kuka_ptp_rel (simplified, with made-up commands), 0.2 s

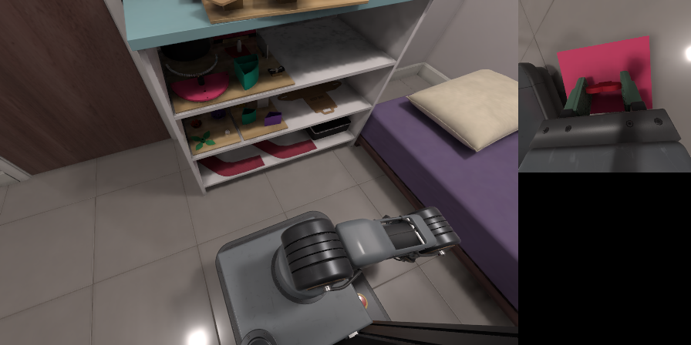R joints 98 96 65 47 52 -117, 112 -401 71, 62 23 -75, -22 -87 -45, 46. Torso joints 25. Base. Camera 6 140 1040, 51 -20 -83, -37 -93 0

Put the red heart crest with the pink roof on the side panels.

PTP_REL {A1 -0.43, A2 0.23, A3 0.28, A4 1.94, A5 1.20, A6 2.63}
GRIP(36.2)
